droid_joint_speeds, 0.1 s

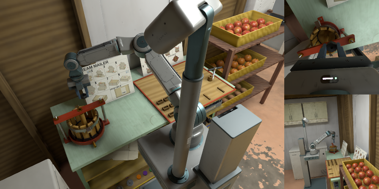R joints -1 56 69 81 -52 79 -97, 521 360 261, 0 -1 -100, -20 -98 1, 33. Torso joints 562. Base. Camera -379 450 1005, 66 -33 -67, -49 -87 -5

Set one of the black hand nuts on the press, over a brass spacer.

[-0.72, 0.30, 0.03, -0.75, -0.18, 0.31, -0.81, 0.79, 0.004, 0.000, 0.000, 0.00]
